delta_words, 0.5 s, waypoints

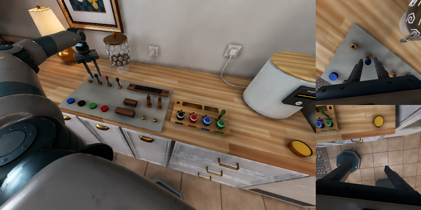R 526 277 -15, 0 100 0, 87 0 -50, 128. L -447 498 700, 0 100 0, 87 0 50, 42. Base. Head 30 50. Camera 1504, 0 77 64, 100 0 0

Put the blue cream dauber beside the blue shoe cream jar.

R right 0 tipaway 0 L left 1 down 6 near 1 tipaway 0 close 40 B500500500
